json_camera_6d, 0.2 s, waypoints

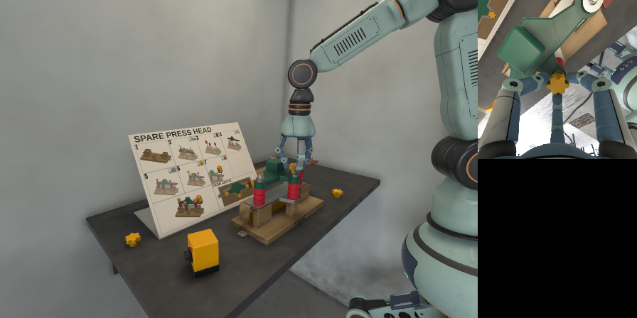R 165 19 684, 0 96 29, 87 14 -47, 32, tips 0 -23 147, 22 13 147, -20 12 147. Base. Camera 391, 1 -96 -29
{"arm": {"position": [0.165, 0.019, 0.684], "rotation": [0.491, -0.251, 0.834, 0.871, 0.144, -0.469], "gripper": 0.032, "thumb": [0.000, -0.023, 0.147], "index": [0.022, 0.013, 0.147], "middle": [-0.020, 0.012, 0.147]}, "base": [0.000, 0.000, 0.000]}

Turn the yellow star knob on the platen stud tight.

{"arm": {"position": [0.166, 0.019, 0.685], "rotation": [0.491, -0.251, 0.834, 0.871, 0.144, -0.470], "gripper": 0.014, "thumb": [0.000, -0.011, 0.142], "index": [0.008, 0.005, 0.140], "middle": [-0.006, 0.004, 0.140]}, "base": [0.000, 0.000, 0.000]}
